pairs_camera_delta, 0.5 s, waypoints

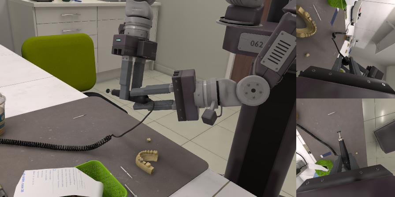R -48 -9 654, -13 99 9, 69 2 73, 25. L -26 1 626, -96 7 28, -18 -90 -39, 26. Camera 393, 7 -91 -42

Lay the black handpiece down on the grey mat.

R: position x=+0 y=+1 z=-2 rotation rx=+7.5 ry=+1.5 rz=-7.7 grip=-25 | L: position x=+0 y=-2 z=-1 rotation rx=-8.5 ry=-2.2 rz=+8.5 grip=-26
